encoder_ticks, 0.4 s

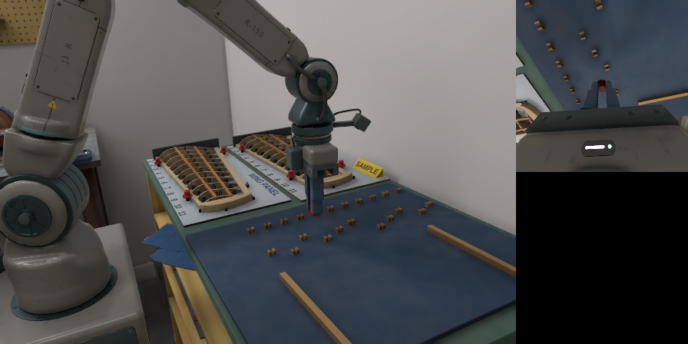R joints 16 18 6 114 -3 48 1, 495 -82 80, 1 0 -100, -16 -99 0, 13. Torso joints 510. Base. Camera 161 -662 387, 34 88 -34, 92 -39 -7
2233,2258,2122,3340,2018,2592,2060,13,510,0,0,2048

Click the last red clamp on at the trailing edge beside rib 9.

2099,2245,2154,3356,2006,2595,2237,0,510,0,0,2048
